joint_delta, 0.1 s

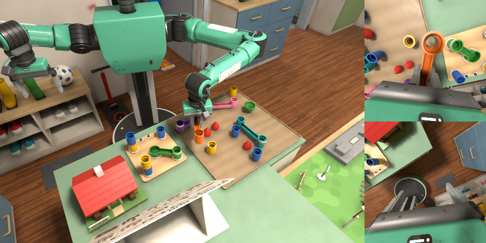R joints 141 66 -119 117 -65 98 -132, 451 -352 1072, 0 0 -100, 0 -100 0, 110. L joints 94 42 -94 102 93 -89 53, 585 197 893, -1 1 -100, -12 -99 -1, 23. Torso joints 529. Base. Camera 1192 1 1561, -68 15 -71, 23 97 -1

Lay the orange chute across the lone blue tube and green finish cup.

R499501499501499499500500 L496440506489502499709490
